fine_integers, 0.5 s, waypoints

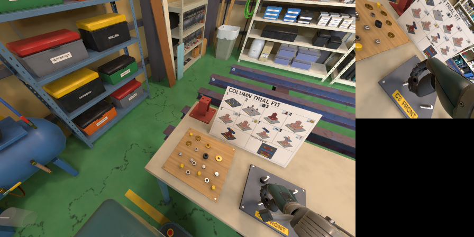R 403 -195 942, 3 -3 -100, 94 34 2, 20, tips 15 28 124, 24 62 125, 6 64 126, -10 43 56, -22 42 51. Base. Head 32 48. Camera 119 36 1559, 57 35 -74, 52 -85 0
40300,-19515,94201,17769,25403,-58,1997,1523,2790,12410,2394,6150,12518,649,6423,12588,-987,4273,5626,-2185,4160,5117,0,0,0,5509,8410

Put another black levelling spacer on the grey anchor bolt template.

40254,-19506,90888,17772,25409,-59,514,1432,3797,12206,2315,5742,12405,621,5707,12339,-1001,4215,5637,-2141,4139,5163,-1,4,0,5509,8410
